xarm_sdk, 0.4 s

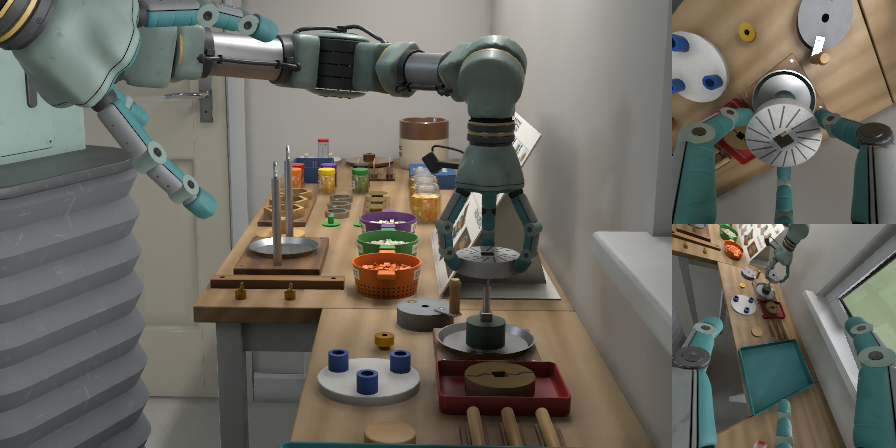R 455 -126 1199, 27 81 -51, 96 -27 8, 142, tips 0 -82 147, 71 41 147, -71 41 147. L 511 429 959, 0 0 -100, -31 95 0, 77, tips 0 46 146, 41 -23 146, -41 -23 146. Base. Camera 881 -715 1277, -45 87 -22, 89 46 -1
right.set_servo_cartesian([454.9, -126.0, 1199.2, 171.4, -58.7, 81.7])
right.set_gripper_position(850)
right.move_thumb(0.0, -81.8, 146.7)
right.move_index(70.7, 40.8, 146.7)
right.move_middle(-70.7, 40.8, 146.7)
left.set_servo_cartesian([510.7, 428.5, 959.0, 179.8, 0.1, -162.1])
left.set_gripper_position(461)
left.move_thumb(0.0, 45.9, 146.4)
left.move_index(40.6, -22.8, 146.3)
left.move_middle(-40.7, -23.4, 146.3)
base.move(0.0, 0.0, 0.0)

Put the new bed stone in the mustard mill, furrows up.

right.set_servo_cartesian([454.7, -125.8, 1199.3, 171.3, -58.7, 81.8])
left.set_servo_cartesian([510.5, 428.6, 933.4, 179.8, 0.0, -163.0])
left.set_gripper_position(371)
left.move_thumb(0.0, 23.9, 141.4)
left.move_index(11.0, -6.4, 137.3)
left.move_middle(-11.4, -7.5, 137.3)
